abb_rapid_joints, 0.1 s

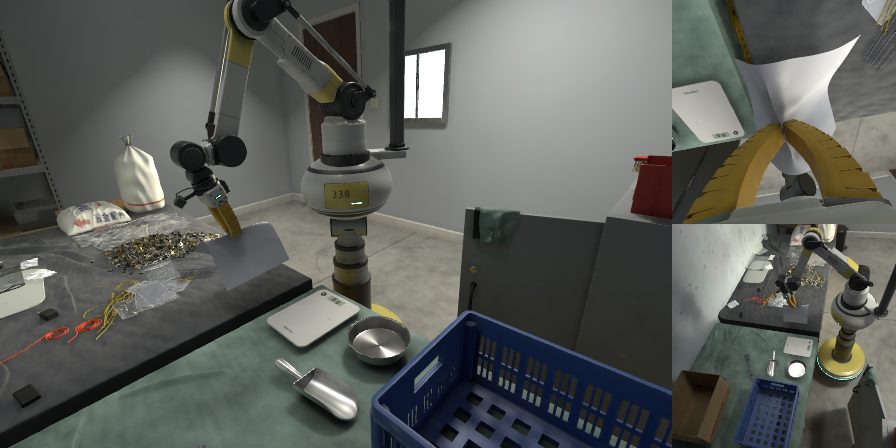R joints 49 54 160 -2 109 -4, 312 -334 222, -24 23 -94, -70 -71 1, 1. Torso joints 214. Camera 1204 13 565, -94 -5 -34, -3 100 -6
MoveAbsJ [48.7,54.2,159.6,-2.0,109.5,-4.3], vmax, fine, tool0;
g_MoveTo 1.4;
Set_torso [213.6];

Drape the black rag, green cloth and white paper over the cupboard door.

MoveAbsJ [42.6,52.0,157.0,-1.5,108.5,-4.1], vmax, fine, tool0;
g_MoveTo 4.9;
